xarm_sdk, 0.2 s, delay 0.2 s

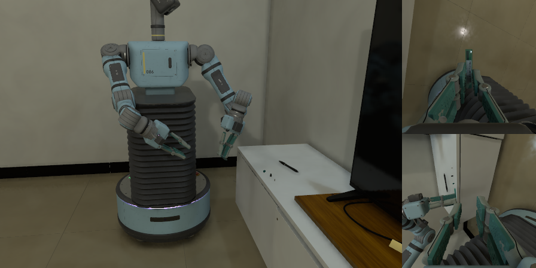R 460 75 584, -22 78 -59, 6 -59 -80, 26. L 372 242 535, 15 -37 -92, 29 -87 40, 11. Camera 1545 0 963, -95 12 -28, 13 99 0
right.set_servo_cartesian([459.8, 74.9, 584.2, -126.3, 4.5, 12.3])
right.set_gripper_position(184)
left.set_servo_cartesian([372.0, 242.4, 535.3, 156.3, -1.1, 19.1])
left.set_gripper_position(78)

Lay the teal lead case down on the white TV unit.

right.set_servo_cartesian([459.7, 74.8, 583.9, -126.3, 4.5, 12.3])
left.set_servo_cartesian([347.6, 344.6, 508.3, 167.6, -3.1, 21.8])
left.set_gripper_position(0)
